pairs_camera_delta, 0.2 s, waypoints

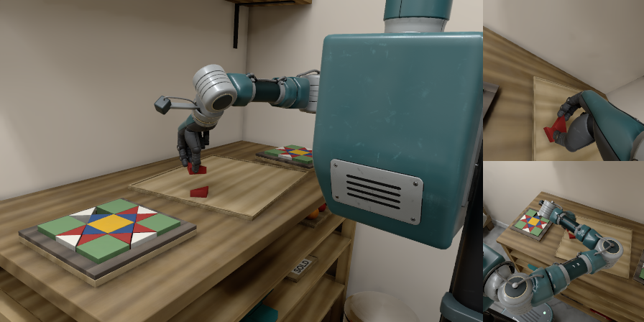R -119 6 863, -1 93 38, -48 -34 81, 26, tips 15 25 125, 24 65 125, 6 66 126, -10 41 61, -22 40 55. Base. Camera 330, 5 -96 -26

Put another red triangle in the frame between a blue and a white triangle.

position x=-48 y=+11 z=-45 rotation rx=+0.7 ry=+1.1 rz=-0.1 grip=-15 thumb thumb_x=+0 thumb_y=+7 thumb_z=-1 index index_x=+0 index_y=-2 index_z=+0 middle middle_x=+0 middle_y=-5 middle_z=-2 ring ring_x=+0 ring_y=+0 ring_z=+0 little little_x=+0 little_y=+0 little_z=+0 | base forward=+0 left=+0 turn_left=+0.0
